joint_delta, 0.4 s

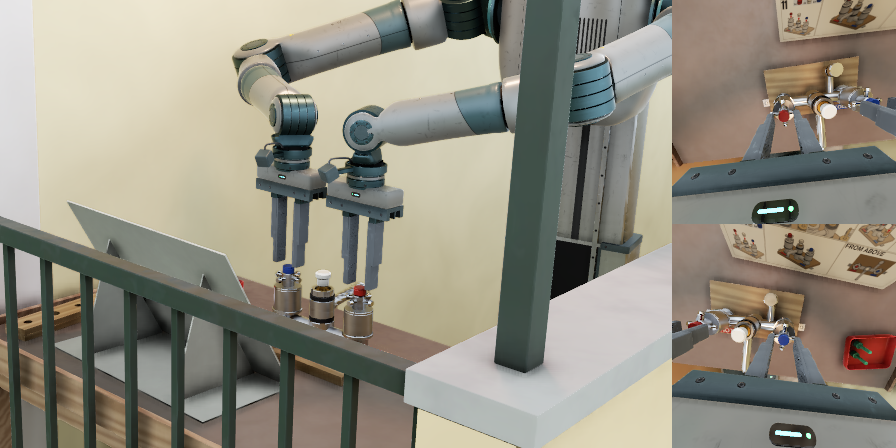R joints 58 55 -73 106 -110 85 -121, 552 -346 156, 0 0 -100, -18 -98 0, 35. L joints 78 -10 -103 65 -97 76 -112, 582 -183 156, 0 0 -100, -17 -98 0, 35. Torso joints 898. Base. Camera 2038 576 701, -84 -47 -26, -50 87 4

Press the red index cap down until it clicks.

R501500501501501501500471 L501499501499501502499471 B500500500
